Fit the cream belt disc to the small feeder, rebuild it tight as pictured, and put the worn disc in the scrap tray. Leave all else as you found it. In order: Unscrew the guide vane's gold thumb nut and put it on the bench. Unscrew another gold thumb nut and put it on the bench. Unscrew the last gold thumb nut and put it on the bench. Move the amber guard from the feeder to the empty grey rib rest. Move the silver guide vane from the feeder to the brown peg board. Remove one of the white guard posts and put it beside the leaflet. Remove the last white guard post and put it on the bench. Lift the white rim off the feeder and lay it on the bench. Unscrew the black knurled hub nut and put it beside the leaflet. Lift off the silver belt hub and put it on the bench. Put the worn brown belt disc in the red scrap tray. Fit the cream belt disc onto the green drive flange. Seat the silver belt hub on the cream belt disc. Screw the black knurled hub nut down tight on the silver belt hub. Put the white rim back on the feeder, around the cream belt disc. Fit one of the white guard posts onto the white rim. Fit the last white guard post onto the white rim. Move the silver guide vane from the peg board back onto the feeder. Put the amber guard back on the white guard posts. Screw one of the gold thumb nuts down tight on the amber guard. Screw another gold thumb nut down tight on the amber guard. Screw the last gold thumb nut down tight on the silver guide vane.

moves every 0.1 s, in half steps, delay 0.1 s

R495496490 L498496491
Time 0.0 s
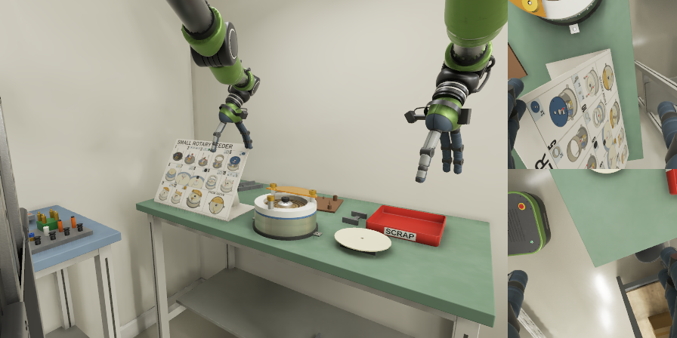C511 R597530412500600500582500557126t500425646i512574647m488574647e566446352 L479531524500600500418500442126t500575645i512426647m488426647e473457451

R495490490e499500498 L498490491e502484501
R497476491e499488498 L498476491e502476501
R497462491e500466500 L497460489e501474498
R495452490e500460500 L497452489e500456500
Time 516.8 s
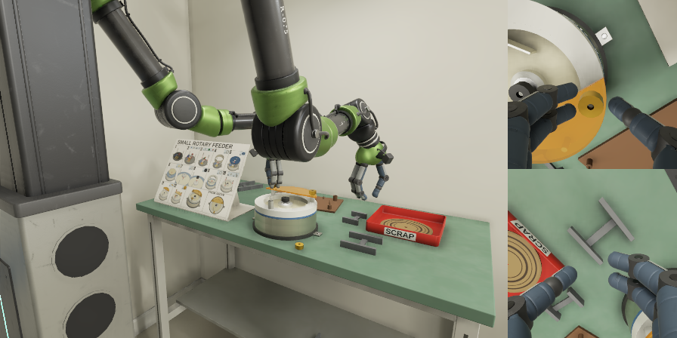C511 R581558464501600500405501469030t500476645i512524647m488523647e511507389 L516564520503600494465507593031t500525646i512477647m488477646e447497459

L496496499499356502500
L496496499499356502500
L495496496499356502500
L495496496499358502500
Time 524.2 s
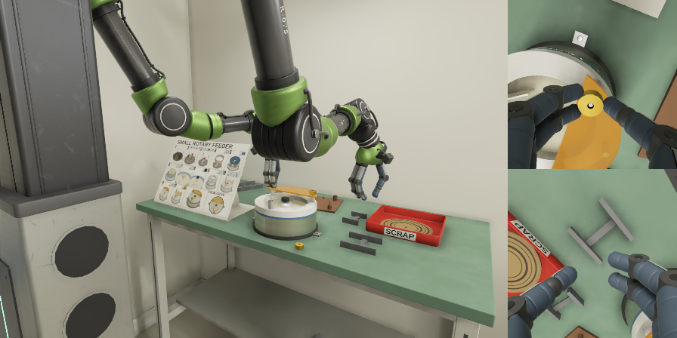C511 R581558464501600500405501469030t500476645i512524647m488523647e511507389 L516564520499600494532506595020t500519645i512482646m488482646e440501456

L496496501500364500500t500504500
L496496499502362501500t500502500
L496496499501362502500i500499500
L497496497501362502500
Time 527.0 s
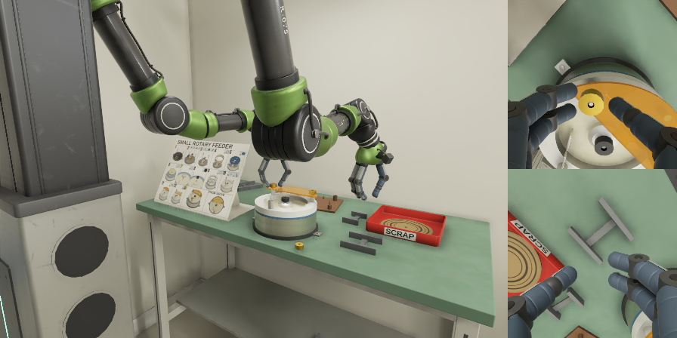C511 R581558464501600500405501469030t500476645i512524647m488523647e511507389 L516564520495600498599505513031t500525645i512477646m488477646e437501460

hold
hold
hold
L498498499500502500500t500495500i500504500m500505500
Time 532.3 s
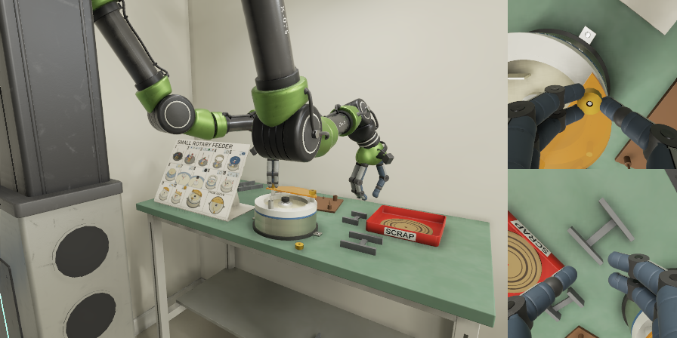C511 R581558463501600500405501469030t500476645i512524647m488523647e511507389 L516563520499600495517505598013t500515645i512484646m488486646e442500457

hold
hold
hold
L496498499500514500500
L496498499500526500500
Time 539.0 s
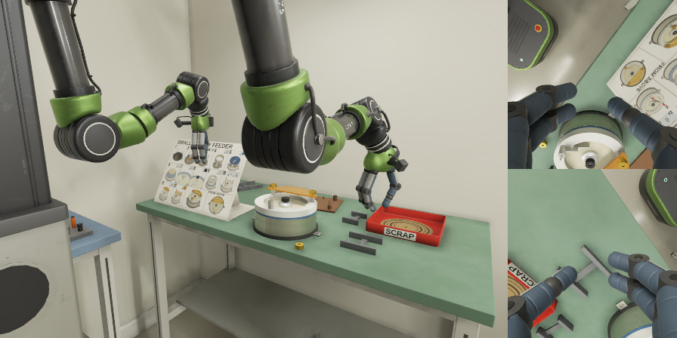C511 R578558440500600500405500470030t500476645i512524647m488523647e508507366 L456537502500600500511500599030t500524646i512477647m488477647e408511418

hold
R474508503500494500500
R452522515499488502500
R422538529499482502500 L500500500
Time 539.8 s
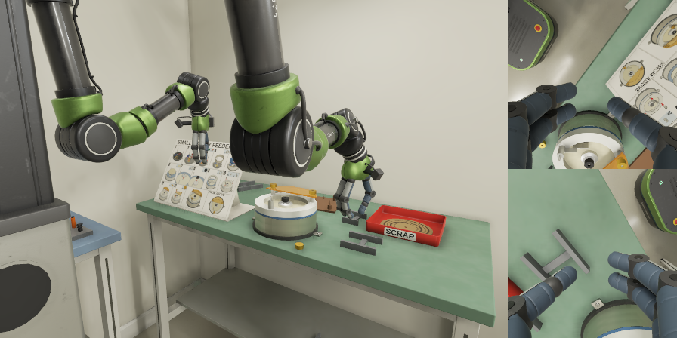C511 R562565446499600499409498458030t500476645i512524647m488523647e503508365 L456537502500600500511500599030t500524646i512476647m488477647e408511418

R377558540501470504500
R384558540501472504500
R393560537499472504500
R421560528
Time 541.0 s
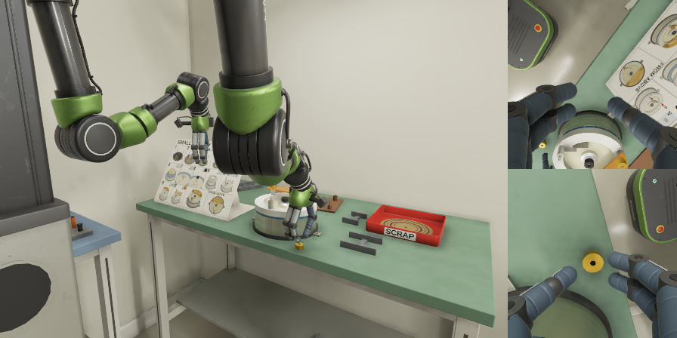C511 R531586456496600497424495436030t500476645i512524647m488523647e496508366 L456537502500600500511500599030t500524646i512476647m488477647e408511418

hold
R502498501
hold
hold
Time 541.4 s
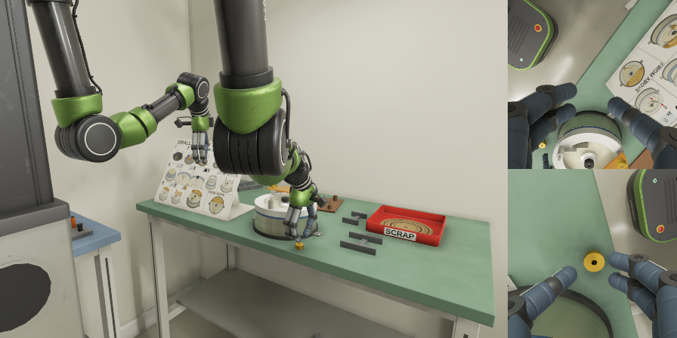C511 R531586457496600497424495436030t500476645i512524647m488523647e496508366 L456537502500600500511500599030t500524646i512477647m488477647e408511418

hold
R497512497
R495526496
R495538496
R497540497500502500500
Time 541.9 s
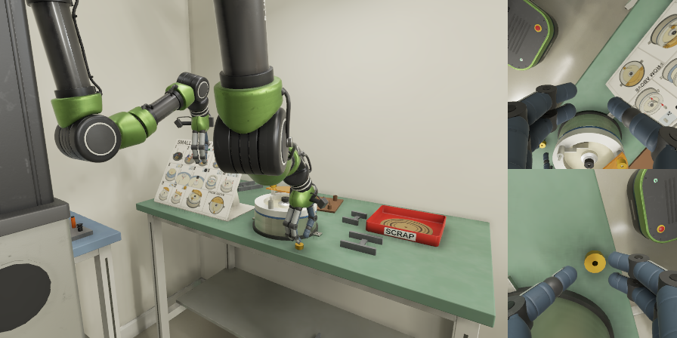C511 R531587457496600497424495436030t500476645i512524647m488523647e496508367 L456537502500600500511500599030t500524646i512476647m488477647e408511418

R499528498
R499514498
R499502498500500500500
hold
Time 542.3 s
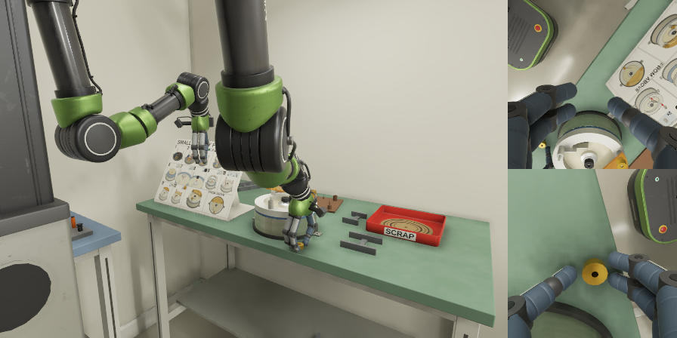C511 R531593457496600497423495436030t500476645i512524647m488523647e497508369 L456537502500600500511500599030t500524646i512477647m488477647e408511418

R499498498
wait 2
Rt500503500i500496500m500495500
Rt500504500i500495500
Rt500504500i500495500m500495500
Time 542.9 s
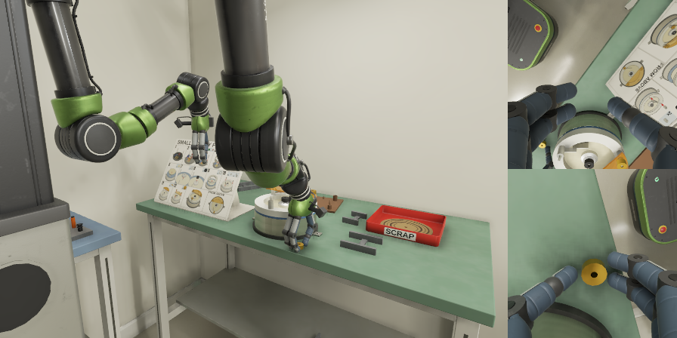C511 R531593457496600497423495436027t500477645i512522647m488521647e497508369 L456537502500600500511500599030t500524646i512477647m488477647e408511418

Rt500504500i500495500m500494500
Rt500504500i500495500m500494500
Rt500504500i500495500m500494500
Rt500499500i500495500m500500499
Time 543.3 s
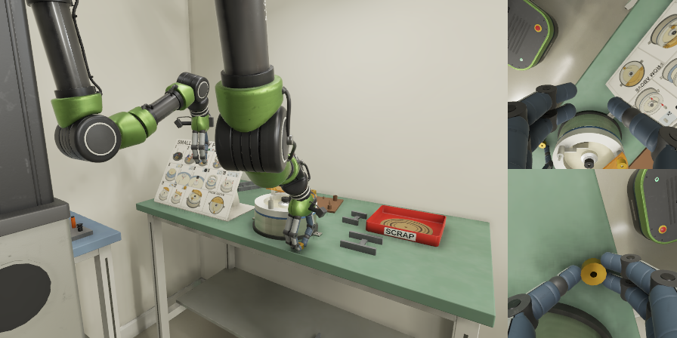C511 R531593457496600497423495436018t500481645i512516647m488516647e497508369 L456537502500600500511500599030t500524646i512477647m488477647e408511418

Rt500501500i500499500m500497499
Rt500508497i500495498m500492497
Rt500515494i500492496m500488496
R501494498t500513495
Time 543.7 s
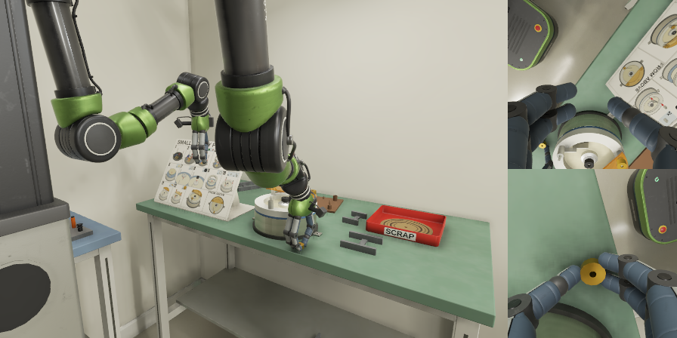C511 R531593457496600497423495436015t500482645i512514647m488515647e497508369 L456537502500600500511500599030t500524646i512477647m488477647e408511418

R501472498i500492497
R499446498i500491497
R498416499
R498396499
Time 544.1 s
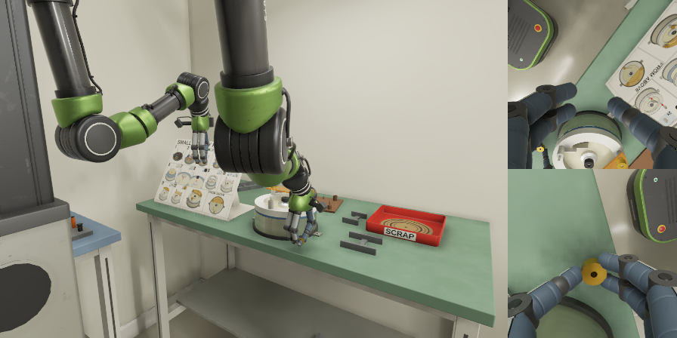C511 R531588457496600497423495436014t500483645i512514646m488514647e496508368 L456537502500600500511500599030t500524646i512476647m488477647e408511418

R491382510m500489496
R480378523500496500500t500513495i500489496m500488496
R458384550500480500500t500515494i500488495m500487495
R438396573500466500500t500516494m500486495
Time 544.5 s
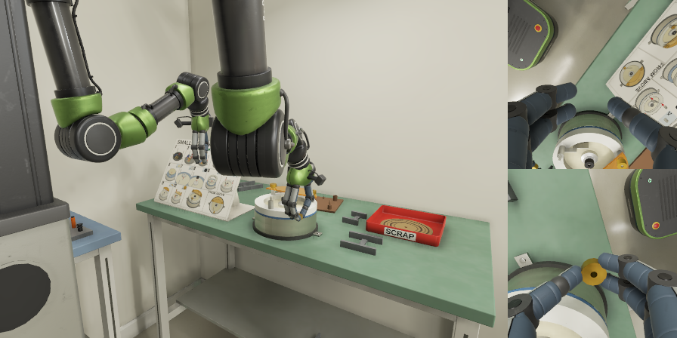C511 R529569459496600497424496435014t500483645i512514646m488514647e495509365 L456537502500600500511500599030t500524646i512476647m488477647e408511418

R424408594500456500500i500488495
R418424599500454500500t500510496i500492497m500490496
R430450586500462500500
R446476563500472500500
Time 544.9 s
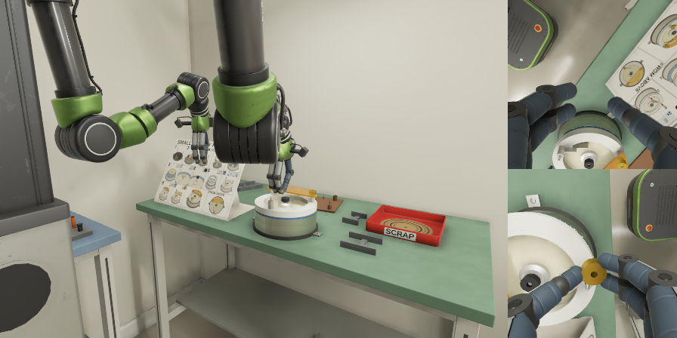C511 R517554474498600496442496419014t500483645i512514646m488514647e495506375 L456537502500600500511500599030t500524646i512476647m488477647e408511418

R469494534502484501500t500512496i500491497
R485498514
R498498501502498501500
R501498498
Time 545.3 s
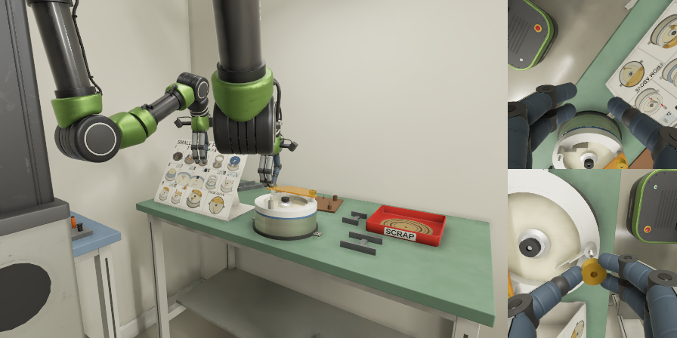C511 R511553481498600496450496414014t500483645i512514646m488514647e493503382 L456537502500600500511500599030t500524646i512476647m488477647e408511418

hold
hold
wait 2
R499498496
R500498494
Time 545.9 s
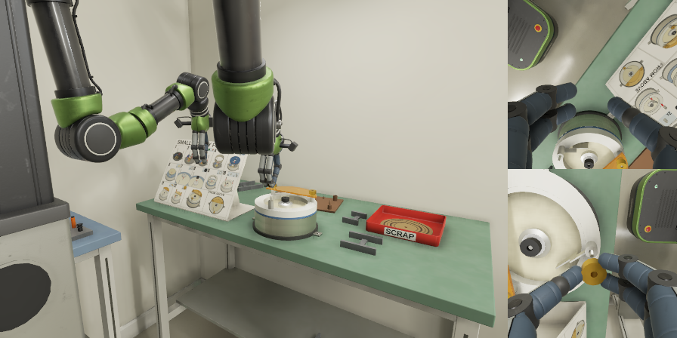C511 R511553481498600497450496414014t500483645i512514646m488514647e494503382 L456537502500600500511500599030t500524646i512476647m488477647e408511418

hold
hold
hold
R501508498
R500518500
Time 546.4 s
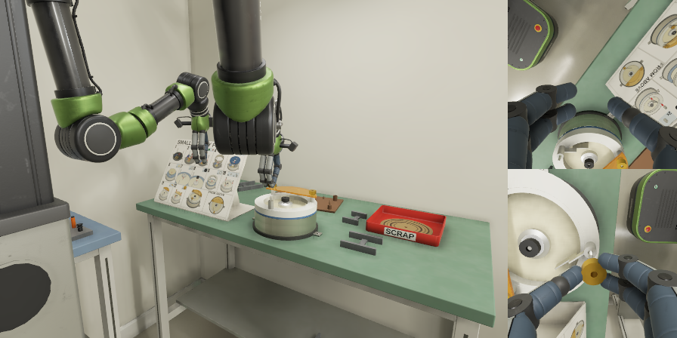C511 R511553481498600497450496414014t500483645i512514646m488514647e493503382 L456537502500600500511500599030t500524646i512477647m488477647e408511418

R500526500
R500528500
R499526498
R499522498
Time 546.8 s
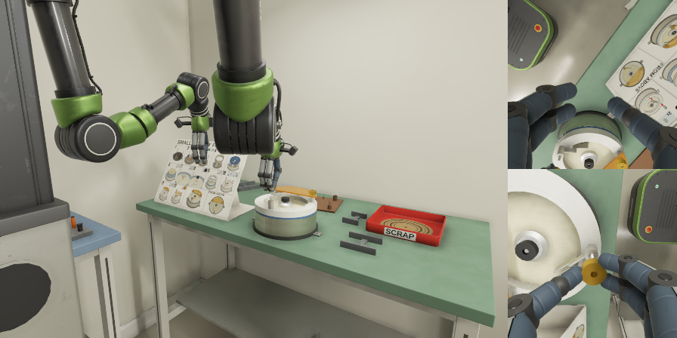C511 R512556481498600497450496414014t500483645i512514646m488514647e494503382 L456537502500600500511500599030t500524646i512476647m488477647e408511418

R499518498
R501514498
R501512498
R501510498
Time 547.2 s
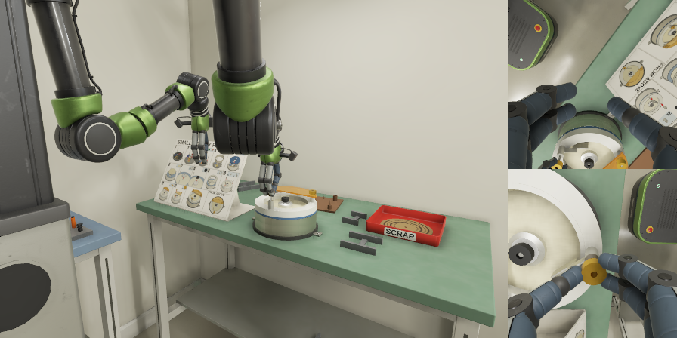C511 R511560481498600496450496414014t500483645i512514646m488514647e493503382 L456537502500600500511500599030t500524646i512477647m488477647e408511418

hold
hold
hold
R499504498500496500500
R501510498500492500500
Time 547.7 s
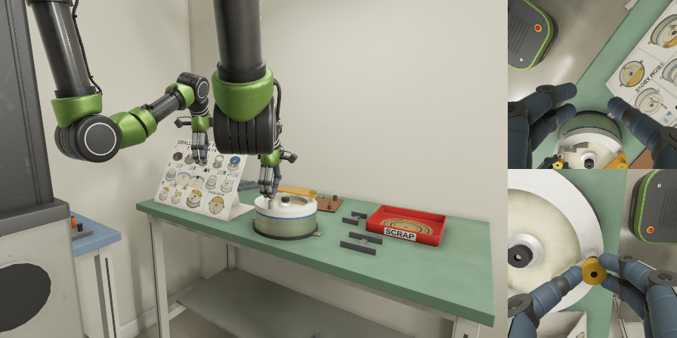C511 R511561481498600497450496414014t500483645i512514646m488514647e493503382 L456537502500600500511500599030t500524646i512476647m488477647e408511418

hold
hold
Ri500489496m500489496
Rt500513495m500488495
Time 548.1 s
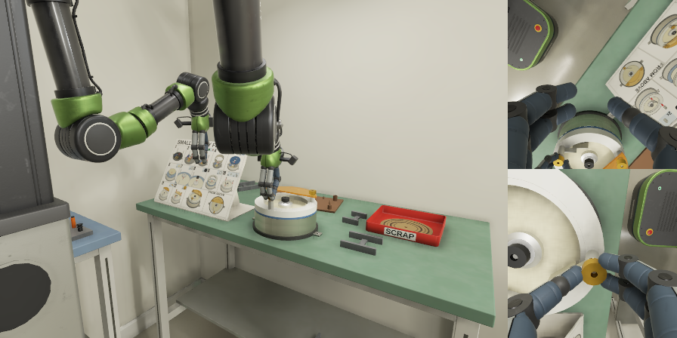C511 R511563481498600496453496412014t500483645i512514646m488514647e494503382 L456537502500600500511500599030t500524646i512476647m488477647e408511418

Ri500489495
Rm500488496
R501500498501512498500t500512495i500489496m500489496
R501500498501534498500
R501500496500566500500
R501500496500600500500t500509497i500492497m500491497
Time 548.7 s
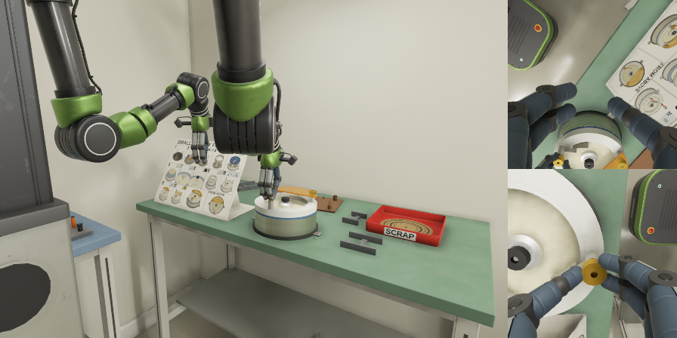C511 R511563481498600496447496415014t500484645i512514646m488514647e493503382 L456537502500600500511500599030t500524646i512476647m488477647e408511418

R501500496500626500500t500507498i500494498m500493498
R502500494501638498500
R502498494501644498500t500509497i500493497
R502500494499644498500m500492497
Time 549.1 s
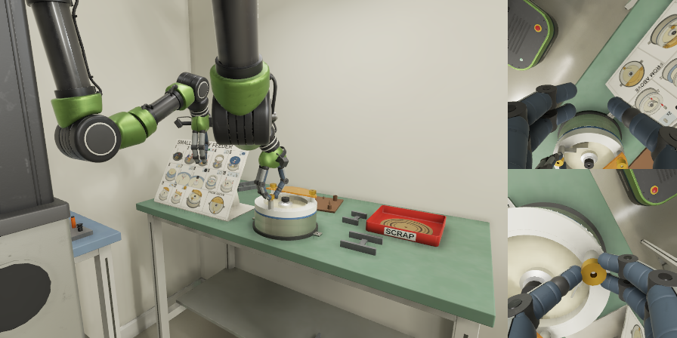C511 R512563481496600498407495464014t500483645i512514646m488514647e492499389 L456537502500600500511500599030t500524646i512477647m488477647e408511418

R499500496498644499500t500510496i500492497m500491497
R499500496498644499500
R500498494498644499500
R500498494498644499500
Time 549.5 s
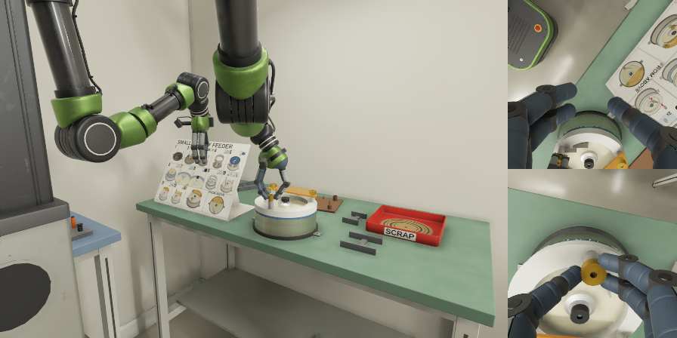C511 R512563481496600502411495545014t500483645i512514646m488514647e493489403 L456537502500600500511500599030t500524646i512476647m488477647e408511418

R497498495498644499500
R497498495498644501500
R497498495499644502500
R497498495499644502500
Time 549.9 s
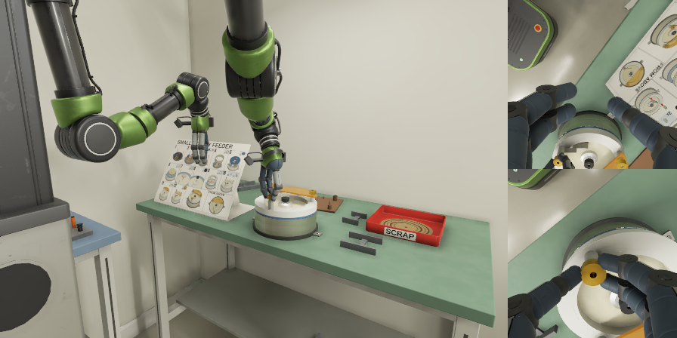C511 R511563481500600504473496596014t500483645i512513646m488514647e497477415 L456537502500600500511500599030t500524646i512477647m488477647e408511418

R497498495499644502500
R497498497501644502500
R497498497501644502500
R496498499501644502500
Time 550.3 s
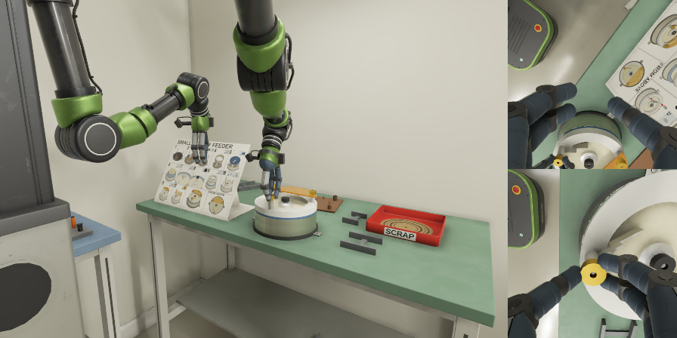C511 R511563481503600503553496585014t500483645i512514646m488514647e503476414 L456537502500600500511500599030t500524646i512476647m488477647e408511418

R498500499501644502500
R498500499501646502500
R498500499504646501500
R498500499504646501500
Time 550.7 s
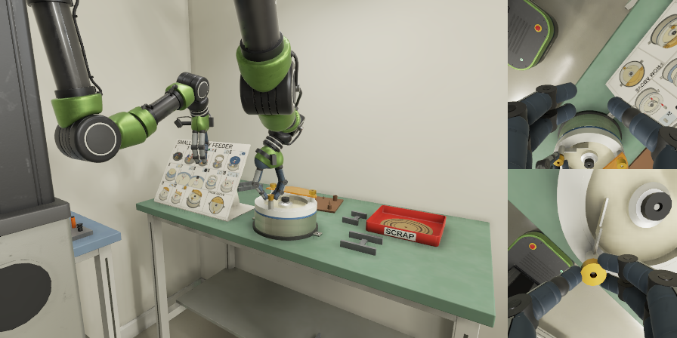C511 R511563481505600500598496519014t500483645i512514646m488514647e504488402 L456537502500600500511500599030t500524646i512476647m488477647e408511418

R500500500504644501500
R500500500504644501500
R500500500504644499500
R502500501502646499500
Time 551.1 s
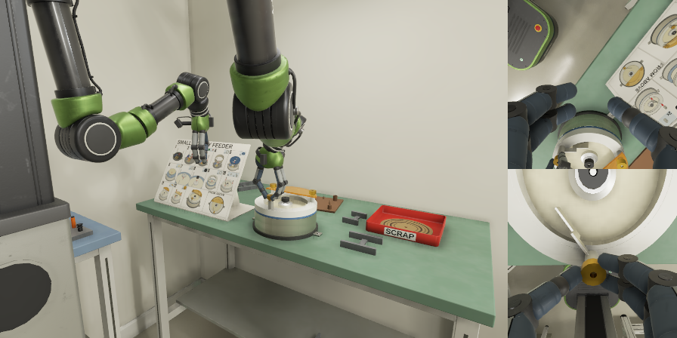C511 R511563481503600496580495440014t500483645i512514646m488514647e501498389 L456537502500600500511500599030t500524646i512476647m488477647e408511418

R502498501504620499500
R500498500504576499500
R500498500
hold
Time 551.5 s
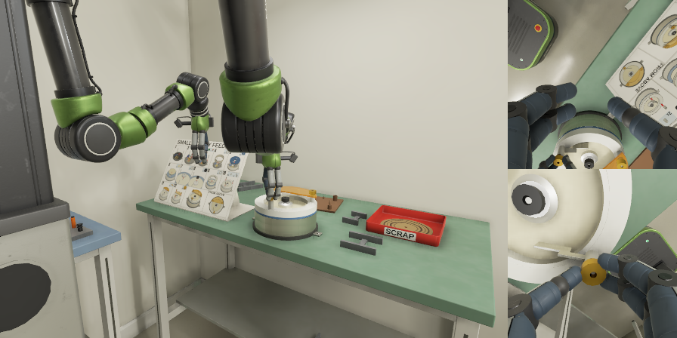C511 R511563481500600495521495402014t500483645i512514646m488514647e497503382 L456537502500600500511500599030t500524646i512477647m488477647e408511418

hold
hold
R500498500502498499500t500507498i500495498m500494498
R500498500501494498500t500502499i500498499m500498499
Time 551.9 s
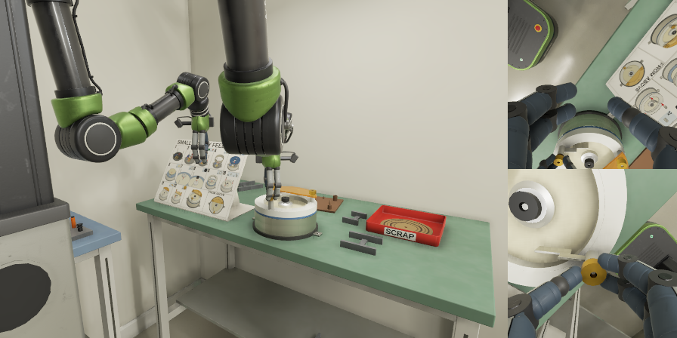C511 R511563481500600496517496402014t500483645i512514646m488514647e497503381 L456537502500600500511500599030t500524646i512476647m488477647e408511418

R500498500500474500500t500499500i500501500m500501500
R499498498500450500500t500498500i500502500m500502500
R499498498500414500500t500497500i500503500m500503500
R499498496500386500500t500496500i500503500m500504500
